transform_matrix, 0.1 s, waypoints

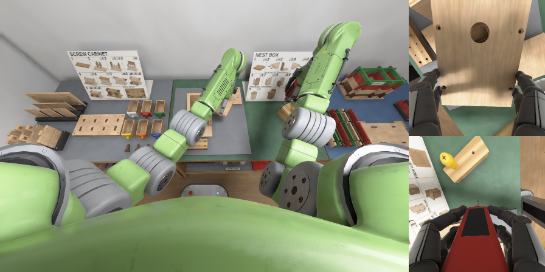R 548 -417 279, 0 -1 -100, -98 18 -1, 34, tips 19 -24 146, 18 26 145, -18 27 146, -18 -23 145. L 571 -103 186, 2 4 -100, 91 -42 0, 126, tips 18 76 145, 18 -73 147, -18 -74 146, -18 76 145. Base. Head 0 65. Camera 96 -3 788, 42 0 -91, 0 -100 0
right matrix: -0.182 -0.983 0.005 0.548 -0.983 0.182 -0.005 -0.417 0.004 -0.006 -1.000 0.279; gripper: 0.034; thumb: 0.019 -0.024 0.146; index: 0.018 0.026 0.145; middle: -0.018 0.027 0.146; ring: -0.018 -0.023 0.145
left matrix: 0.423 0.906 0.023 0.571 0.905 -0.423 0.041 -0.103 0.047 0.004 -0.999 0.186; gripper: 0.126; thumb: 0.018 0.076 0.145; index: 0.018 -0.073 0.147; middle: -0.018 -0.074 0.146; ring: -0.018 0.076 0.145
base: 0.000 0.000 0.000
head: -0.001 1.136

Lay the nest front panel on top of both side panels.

right matrix: -0.182 -0.983 0.007 0.547 -0.983 0.182 -0.007 -0.417 0.006 -0.009 -1.000 0.280; gripper: 0.020; thumb: 0.019 0.016 0.123; index: 0.018 -0.027 0.110; middle: -0.018 -0.027 0.111; ring: -0.018 0.027 0.112
left matrix: 0.095 0.995 0.014 0.583 0.994 -0.096 0.053 -0.080 0.055 0.009 -0.998 0.188; gripper: 0.118; thumb: 0.018 0.027 0.150; index: 0.018 0.005 0.141; middle: -0.018 0.001 0.142; ring: -0.018 0.000 0.143
head: 0.007 1.132
